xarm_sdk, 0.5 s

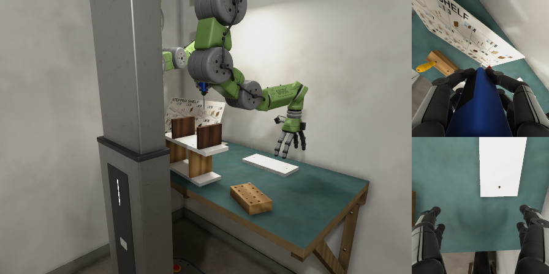R 500 -244 128, 0 0 -100, 100 -4 0, 126, tips 19 -79 144, 18 79 144, -18 79 144, -18 -79 144. L 539 339 354, 0 0 -100, 70 -71 0, 16, tips 19 15 145, 18 -17 146, -18 -19 146, -18 19 146. Base. Camera -514 -757 503, 67 69 -28, 72 -70 0
right.set_servo_cartesian([499.6, -243.6, 128.4, 180.0, 0.1, 87.9])
right.set_gripper_position(850)
right.move_thumb(18.7, -79.0, 143.7)
right.move_index(18.4, 78.5, 143.7)
right.move_middle(-18.4, 79.2, 144.1)
right.move_ring(-18.4, -78.7, 143.8)
left.set_servo_cartesian([539.4, 338.9, 354.2, -179.9, 0.2, 44.4])
left.set_gripper_position(108)
left.move_thumb(19.1, 15.5, 145.2)
left.move_index(18.4, -16.6, 145.7)
left.move_middle(-18.4, -18.7, 145.8)
left.move_ring(-18.4, 18.6, 145.5)
base.move(0.0, 0.0, 0.0)

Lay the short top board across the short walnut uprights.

right.set_servo_cartesian([496.6, -243.0, 130.3, 179.9, 0.2, 87.9])
right.move_thumb(18.7, -78.5, 143.3)
right.move_index(18.4, 78.4, 143.8)
right.move_middle(-18.4, 78.5, 143.9)
right.move_ring(-18.4, -78.3, 144.6)
left.set_servo_cartesian([535.7, 339.7, 356.7, -180.1, 0.0, 44.4])
left.set_gripper_position(8)
left.move_thumb(18.2, -18.4, 124.4)
left.move_index(20.4, 30.4, 109.8)
left.move_middle(-16.4, 29.3, 110.8)
left.move_ring(-16.4, -28.4, 111.6)
base.move(24.0, -8.0, 0.0)
